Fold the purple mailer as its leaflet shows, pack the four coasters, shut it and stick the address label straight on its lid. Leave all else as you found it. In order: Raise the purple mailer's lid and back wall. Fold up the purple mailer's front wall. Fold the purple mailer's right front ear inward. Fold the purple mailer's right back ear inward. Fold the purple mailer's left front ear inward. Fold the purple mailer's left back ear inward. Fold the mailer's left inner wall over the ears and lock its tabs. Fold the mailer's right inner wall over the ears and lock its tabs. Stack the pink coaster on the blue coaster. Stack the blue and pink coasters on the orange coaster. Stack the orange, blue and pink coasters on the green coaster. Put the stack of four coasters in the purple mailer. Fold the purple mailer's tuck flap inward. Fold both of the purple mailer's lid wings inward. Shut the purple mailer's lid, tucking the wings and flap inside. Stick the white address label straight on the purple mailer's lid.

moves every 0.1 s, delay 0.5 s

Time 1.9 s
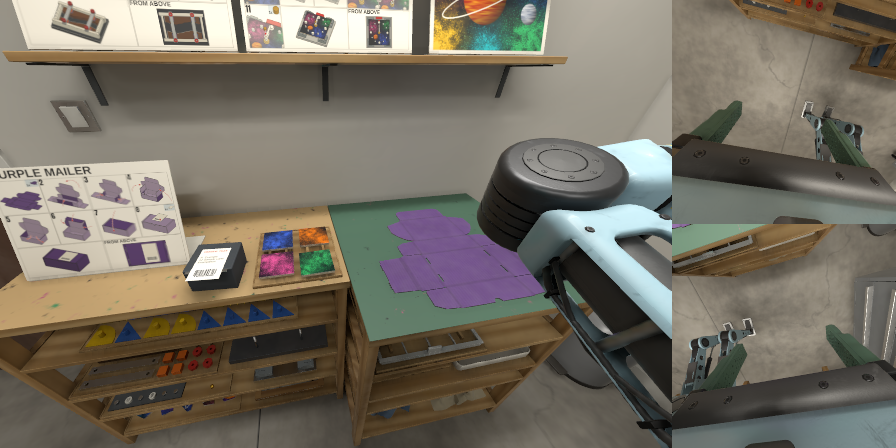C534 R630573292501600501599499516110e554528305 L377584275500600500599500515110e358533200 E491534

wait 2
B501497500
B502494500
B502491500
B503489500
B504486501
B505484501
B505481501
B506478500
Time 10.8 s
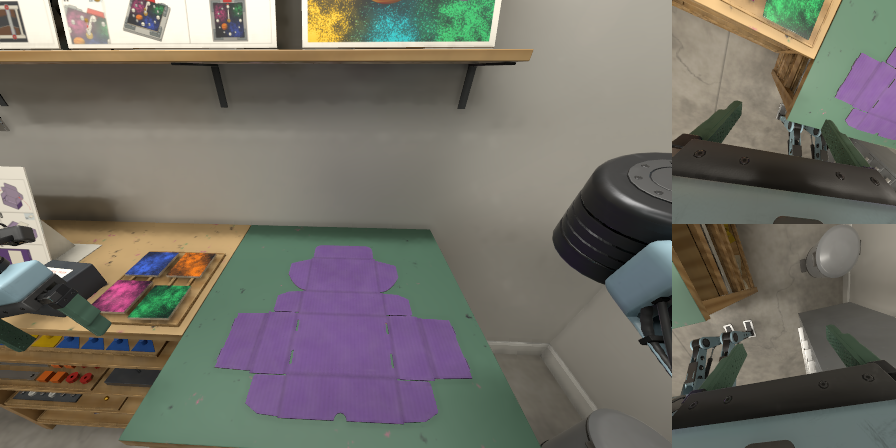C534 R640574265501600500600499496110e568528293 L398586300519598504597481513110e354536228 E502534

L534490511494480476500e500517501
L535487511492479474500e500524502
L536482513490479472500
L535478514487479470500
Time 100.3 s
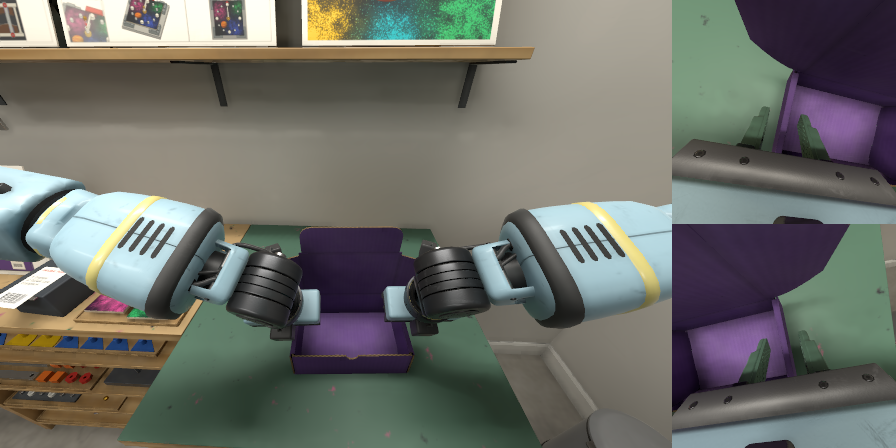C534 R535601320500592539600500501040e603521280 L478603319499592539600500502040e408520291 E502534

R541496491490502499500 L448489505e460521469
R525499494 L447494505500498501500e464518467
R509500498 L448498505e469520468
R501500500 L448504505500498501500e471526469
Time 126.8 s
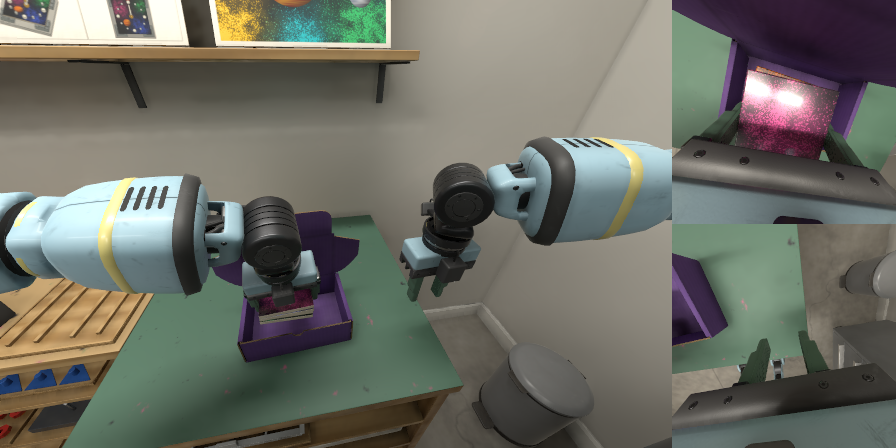C534 R543590324500600504598499521040e612521291 L476599326493596527597500526097e411528277 E488534

L498505500
L497511500
L498520500
L499526500e502513503
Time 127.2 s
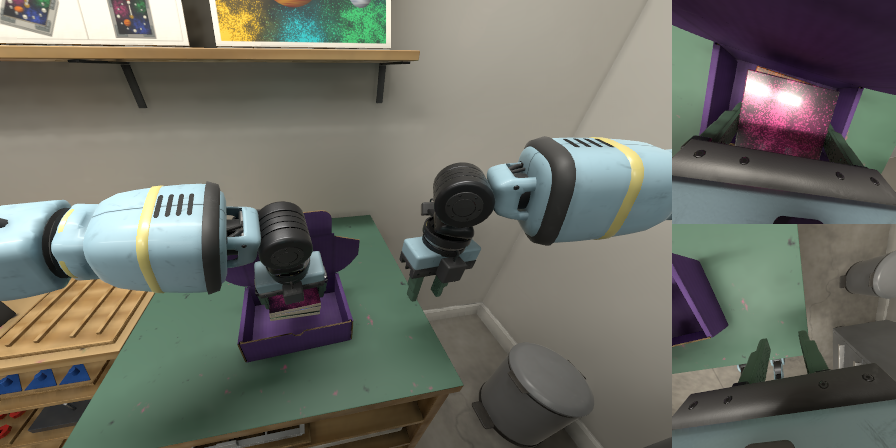C534 R543590324500600504598499521040e612521291 L478601329493596527597500525097e415532280 E488534

L500529499e503513503
L500528500e501514502
L500522500e502513502
L501516499e501509501
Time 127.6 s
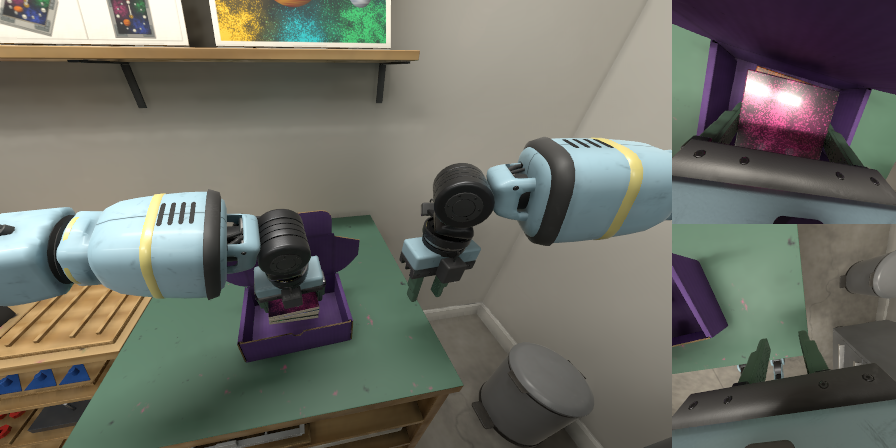C534 R543590324500600504598499521040e612521291 L477605329493596527597500525097e414533280 E488534

L501510500e502505501
L500507499e502504501
Le499503500
L500503500
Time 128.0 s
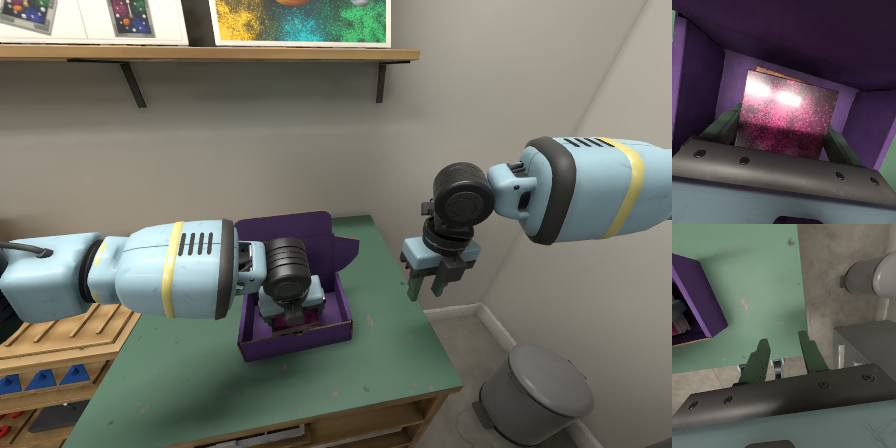C534 R543590324500600504598499521040e612521291 L477618329493596527597500526097e415539281 E488534

hold
hold
L500499500500500500500
hold
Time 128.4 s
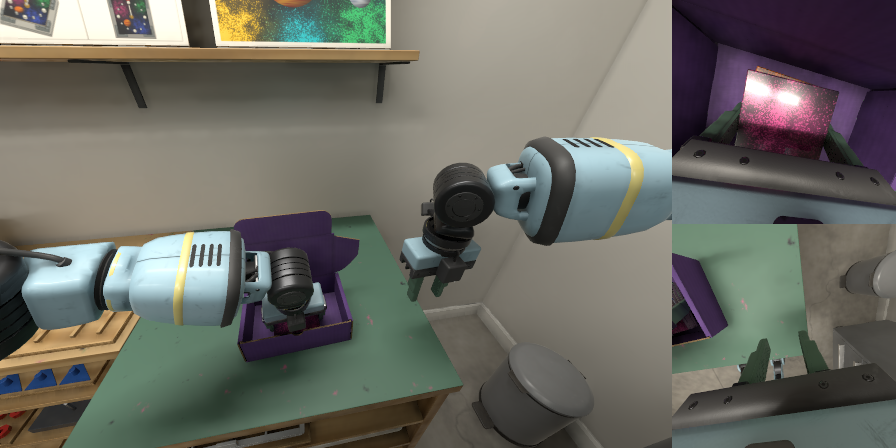C534 R543590324500600504598499521040e612521291 L477621329492596527597501525097e416542282 E488534

hold
hold
L500498500
hold
hold
